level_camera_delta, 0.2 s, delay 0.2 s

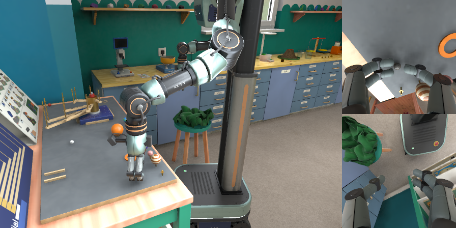R 70 430 1472, 0 100 4, -10 3 -99, 60, tips 0 -39 146, 12 38 146, -12 38 146. L -94 454 600, 0 100 0, 7 0 100, 18, tips 0 18 129, 12 -17 131, -12 -17 131. Base. Camera 477, 0 39 92, 100 -1 0

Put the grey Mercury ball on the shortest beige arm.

R500500500500500500501t500500500i500501500m500501500 L500505500500500500493t500495501i500505500m500505500 B500500500
